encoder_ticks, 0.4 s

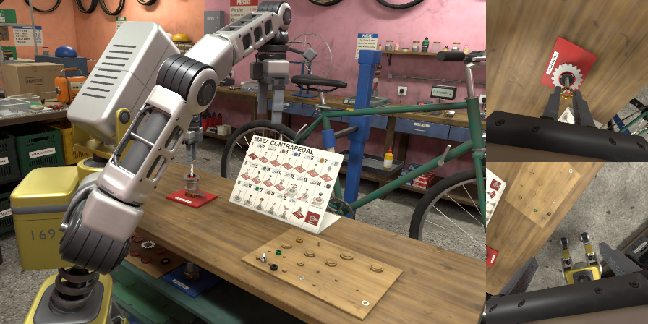R joints 150 -12 -132 39 -16 111 -138, 403 26 497, 0 0 -100, 0 -100 0, 110. L joints 75 88 -61 50 -99 100 108, 286 713 183, 0 0 -100, 55 83 0, 22. Torso joints 407. Base. Camera 153 -822 661, 21 93 -31, 98 -21 3
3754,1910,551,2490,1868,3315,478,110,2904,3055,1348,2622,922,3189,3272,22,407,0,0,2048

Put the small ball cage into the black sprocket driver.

3754,1909,551,2489,1868,3316,478,110,2894,3058,1342,2624,933,3176,3274,0,407,0,0,2048
